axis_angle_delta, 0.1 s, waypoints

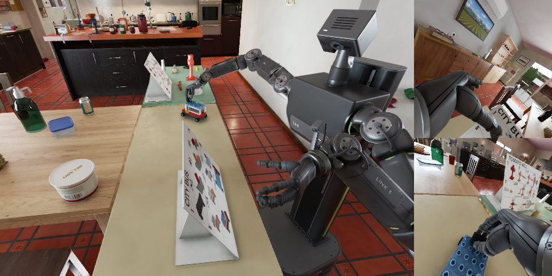R 375 -745 881, 32 15 -94, 48 -88 2, 11, tips 13 25 104, 20 48 106, 5 49 105, -9 36 47, -18 35 43. L 515 232 1096, 81 -55 -23, -56 -83 0, 81, tips 13 10 103, 18 -89 104, 3 -89 105, -11 -90 102, -24 -88 86. Base. Camera 754 501 1425, -31 -77 -55, -92 38 -1

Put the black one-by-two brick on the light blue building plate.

right position: 0.0 0.0 -0.6; rotation: 0.52 0.47 0.71 0.7; gripper: 0.0; thumb: 0.2 1.8 -0.6; index: -0.2 -0.9 -0.4; middle: -0.1 -0.9 -0.5; ring: 0.0 0.0 0.0; little: 0.0 0.0 0.0
left position: 0.1 0.1 0.0; rotation: -0.35 -0.90 0.27 0.1
base: 0.0 0.0 -0.1
